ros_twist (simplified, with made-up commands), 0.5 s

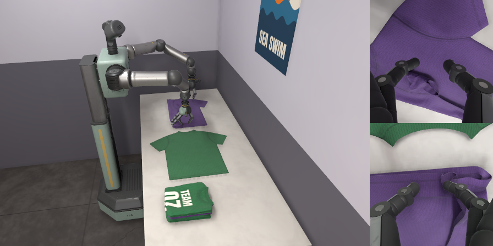R 511 -56 837, 1 1 -100, -100 0 -1, 35, tips 0 -27 145, 23 102 129, 0 26 147, -23 102 130. L 620 287 885, 1 0 -100, 40 -92 1, 36, tips 0 28 145, 23 -101 130, 0 -26 147, -23 -103 129. Base. Camera 260 -1762 1939, 12 83 -54, 99 -15 -1

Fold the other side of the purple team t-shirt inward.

right_twist: {linear: {x: 0.006, y: 0.000, z: -0.004}, angular: {x: 0.00, y: 0.01, z: 0.00}}
right_gripper: {position: 0.036}
right_thumb: {thumb_x: 0.000, thumb_y: 0.000, thumb_z: 0.000}
right_index: {index_x: 0.000, index_y: 0.000, index_z: 0.000}
right_middle: {middle_x: 0.000, middle_y: 0.000, middle_z: 0.000}
right_ring: {ring_x: 0.000, ring_y: 0.000, ring_z: 0.000}
left_twist: {linear: {x: 0.007, y: 0.000, z: -0.004}, angular: {x: 0.00, y: 0.01, z: 0.00}}
left_gripper: {position: 0.036}
left_thumb: {thumb_x: 0.000, thumb_y: 0.000, thumb_z: 0.000}
left_index: {index_x: 0.000, index_y: 0.000, index_z: 0.000}
left_middle: {middle_x: 0.000, middle_y: 0.000, middle_z: 0.000}
left_ring: {ring_x: 0.000, ring_y: 0.000, ring_z: 0.000}
cmd_vel: {linear: {x: 0.123, y: 0.000}, angular: {z: -0.004}}
